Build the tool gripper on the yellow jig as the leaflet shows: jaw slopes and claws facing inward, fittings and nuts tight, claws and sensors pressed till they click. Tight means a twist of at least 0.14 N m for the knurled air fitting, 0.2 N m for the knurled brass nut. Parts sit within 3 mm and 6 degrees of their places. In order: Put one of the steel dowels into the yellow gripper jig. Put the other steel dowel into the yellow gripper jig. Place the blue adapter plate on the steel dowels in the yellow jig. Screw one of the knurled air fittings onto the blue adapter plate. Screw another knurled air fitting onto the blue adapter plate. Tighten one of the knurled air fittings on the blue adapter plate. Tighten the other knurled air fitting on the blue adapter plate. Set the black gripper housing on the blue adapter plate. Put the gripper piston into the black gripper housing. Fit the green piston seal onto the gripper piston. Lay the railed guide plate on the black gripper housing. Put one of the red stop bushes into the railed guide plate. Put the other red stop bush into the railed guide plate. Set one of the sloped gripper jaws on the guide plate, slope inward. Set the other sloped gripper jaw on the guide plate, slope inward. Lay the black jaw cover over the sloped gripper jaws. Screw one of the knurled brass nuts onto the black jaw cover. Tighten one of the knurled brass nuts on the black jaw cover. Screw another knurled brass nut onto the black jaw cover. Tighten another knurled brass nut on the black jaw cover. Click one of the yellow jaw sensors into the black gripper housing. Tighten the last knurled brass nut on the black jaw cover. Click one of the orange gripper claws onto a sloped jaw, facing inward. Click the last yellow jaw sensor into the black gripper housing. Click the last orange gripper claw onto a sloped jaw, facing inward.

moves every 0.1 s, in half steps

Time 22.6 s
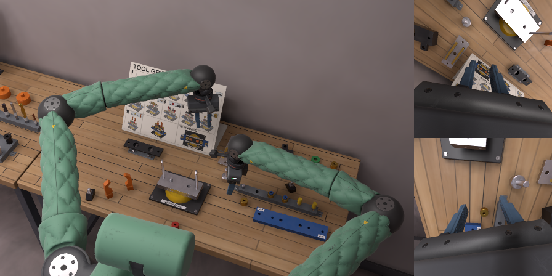C547 R527867530488599501509500600075e628797450 L501834572501600491401500490030e379782539

R600506447499514492500e553502428 L570560439491490499500
R600504447499512492500 L571556438491492499500
R598506448497512492500 L570558439491492499500
R598504448498514494500 L570556441493492498500e565538515
R596504447498514494500 L568558442492492496500e564538513
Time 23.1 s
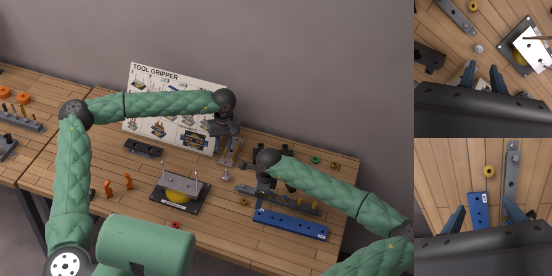C547 R553869517493600502521499598076e642797428 L520850557503599483402499482030e393790542

R598504446497512492500 L568558440492492496500e568540512
R594506449497512492500 L566556442493490498500e565540509
R591510453497512492500 L563560446493492498500e568544507
R586522455497512492500 L555568453492494496500e561548506
R564536464498508494500 L540570464495494498500e548550504
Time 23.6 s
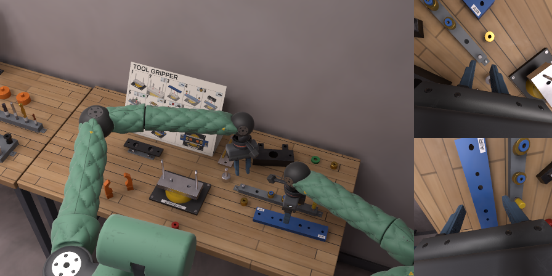C547 R578874504499600500531500595076e652799405 L538868543506597477403500475030e408799544

R530548483 L517562483
R503540497499502498500 L501542496499500498500
R496520499 L494518500
hold
L499496496
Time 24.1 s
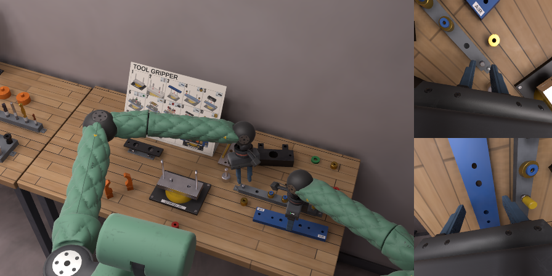C547 R580881503500600500533500595076e653802402 L539875542506597476403500474030e410804545

hold
hold
hold
R494496502 L494498502
R492496503
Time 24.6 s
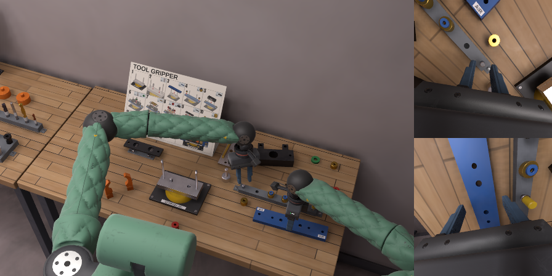C547 R580881503500600500533500595076e653802403 L538876542506597476403500474030e410805545

L494496500
hold
hold
L499520498
L499542498
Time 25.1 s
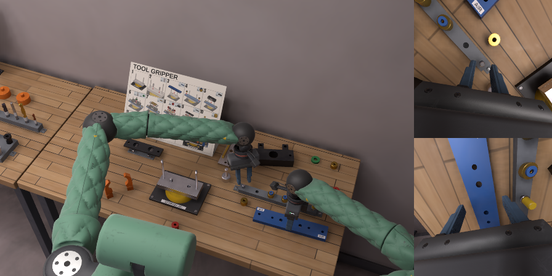C547 R579881503500600500533500595076e653802403 L538879542506597476403500474030e410805545

L499544498
L499526498
L497512499
L497502497
hold
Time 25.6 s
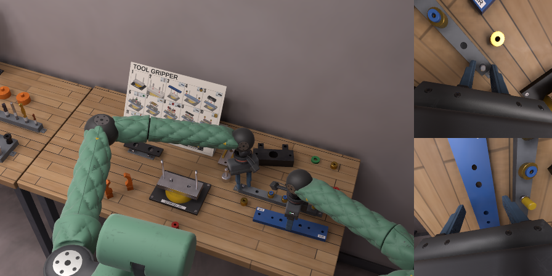C547 R579881503500600500533500595076e653802403 L538884542506597476403500474030e410809545

L497498499502500499470
hold
hold
hold
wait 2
L497494499
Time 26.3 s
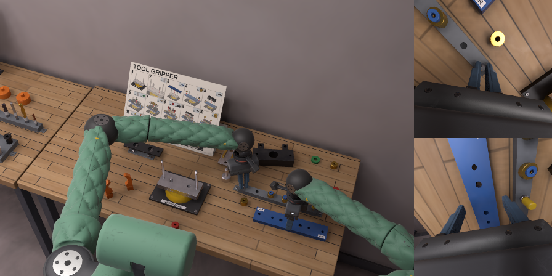C547 R579881503500600500533500595076e653802403 L538884542506597477403500474011e410809545

L497476499
L496456499
L486438503500498500500e496472499
L469430509
L442442521500496500500
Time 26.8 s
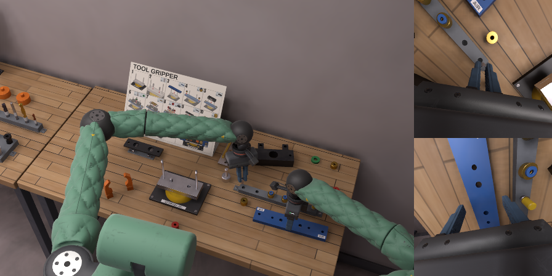C547 R579881503500600500533500595076e653802403 L536873543507597477404500473011e406803545

R497496499 L413460531498494501500
L398470530498492501500
L395472521500492500500e413492489
L397472503500492500500e409488484
L399470485500492500500
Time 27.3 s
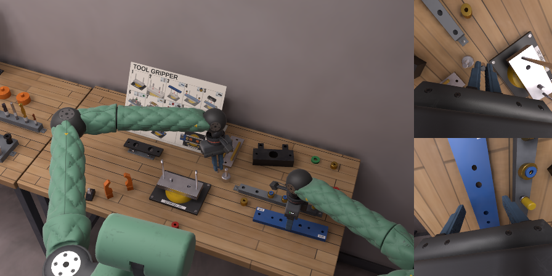C547 R579881503500600500533500595076e653802403 L511865549508597478406501467011e382799541

L402472465498492501500
L409474452498492501500
L413486446498492501500
L423504451500494500500e434506475
L451528469e463512486
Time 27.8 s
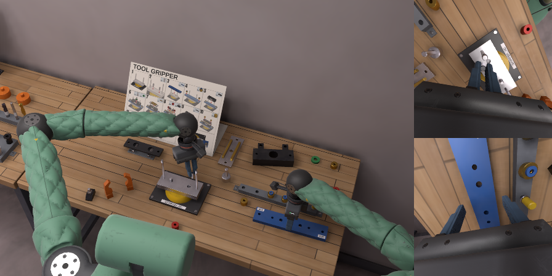C547 R579881503500600500533500595076e653802403 L488861537510597478408501460011e357798534

L483542489
L501532497
hold
L499498496
hold
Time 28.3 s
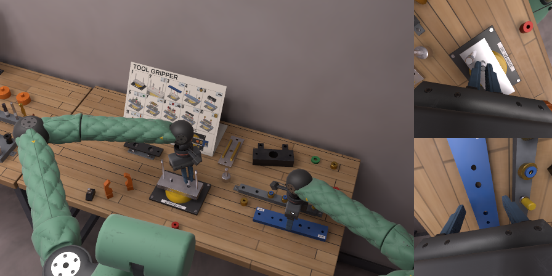C547 R579881503500600500533500595076e653802403 L486867536510597478408500460011e355800533

hold
hold
L500498500
L502498499
hold
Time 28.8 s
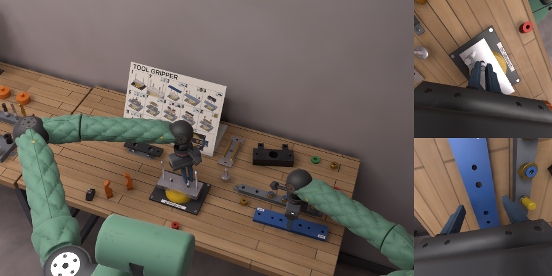C547 R579881503500600500533500595076e653802403 L486867536510597478408500460011e355800533

hold
hold
L497506497
R499500498 L497516497
R499520498 L497516499
R499540496e495516517 L500512500500498500500
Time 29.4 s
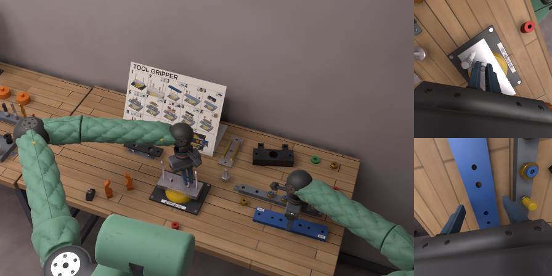C547 R579883503500600500533500595076e653803403 L486870536510597478408500460011e355802533

R499542496e495516517 L500512500
R499528498e497514514 L499514498
R497512499 L499512496
L499508496
R499498498 L497506499
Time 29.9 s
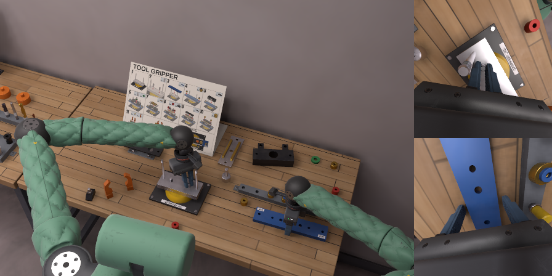C547 R579890503500600500533500595076e652805404 L486874536510597478409500459011e356803533

hold
hold
R499498498500500500460
R497498499500500500460
R497496499500500500460
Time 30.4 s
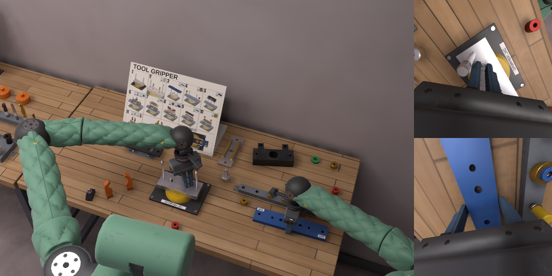C547 R579890503500600500533500595058e653805404 L486874536510597478409500459011e356804533

R497496499502500499460
R497494499500500500490
R499482498500500500490
R499466498500500500490
R497456499
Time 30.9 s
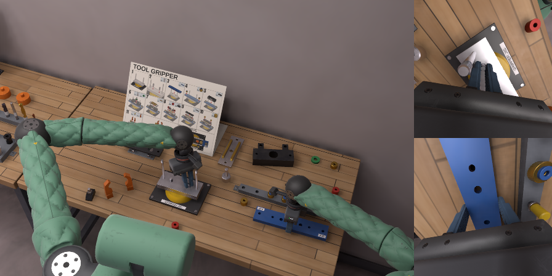C547 R580887503500600500533500595058e653805403 L486874536510597478409500459011e356804533

R496454499
R497468499
hold
hold
hold
hold
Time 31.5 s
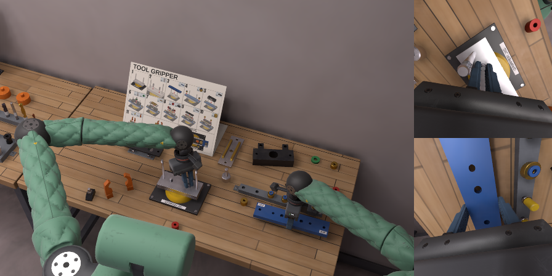C547 R579882503500600500533500595058e653803403 L486874536510597478409500459011e356803533

hold
hold
R499492496
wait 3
L499498496500500500510
L499498496500500500509
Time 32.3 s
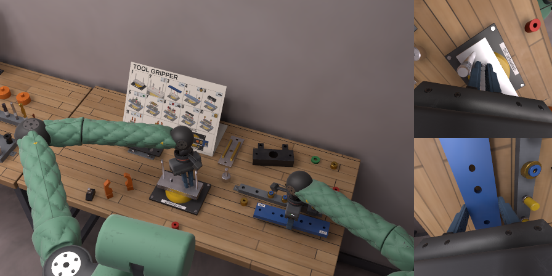C547 R580882503500600500533500595058e653803402 L486874536510597478409500459020e356803533

hold
L497498499
R488484502 L497484499
R469466509 L497460499
R449446518e483478548 L492444513503494501500e503478501
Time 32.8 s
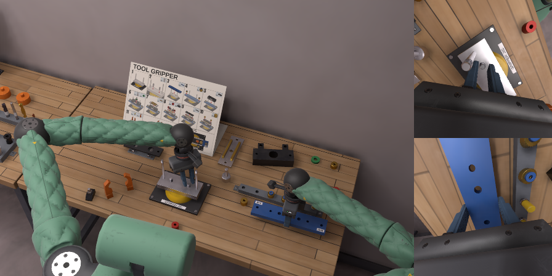C547 R576879504500600500533500595058e652802404 L486869536510597478409500459020e355802533

R432430524e477470566 L483444536505484502500e494472496
R421422528e471466574 L472456559506474504500e489478493
R416420528e466466576 L466476572508468504500e487488494
R416420528e465464574 L466490576508464506500
R421422528502502499500e462468573 L467494573509466507500
